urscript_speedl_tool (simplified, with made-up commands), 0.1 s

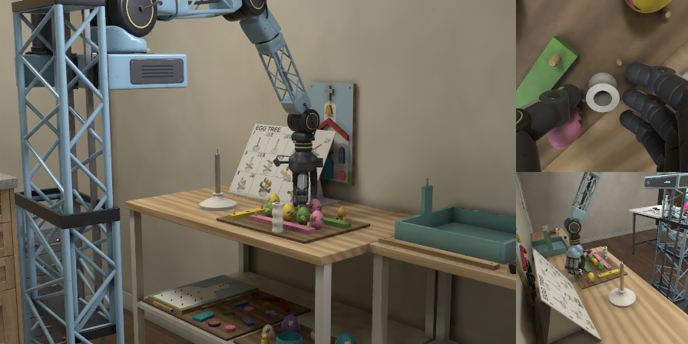R 152 483 2280, 1 100 0, 15 0 99, 45, tips 0 -35 176, 30 33 178, 0 33 178, -30 33 178. Camera 527, 0 16 99, 100 1 0

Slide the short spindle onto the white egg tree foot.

speedl(in_tool([-0.003, -0.004, 0.012, 0.00, 0.00, 0.00]), a=5)
rq_move(195)
set_thumb([0.000, 0.000, 0.000])
set_index([0.000, 0.000, 0.000])
set_middle([0.000, 0.000, 0.000])
set_ring([0.000, 0.000, 0.000])
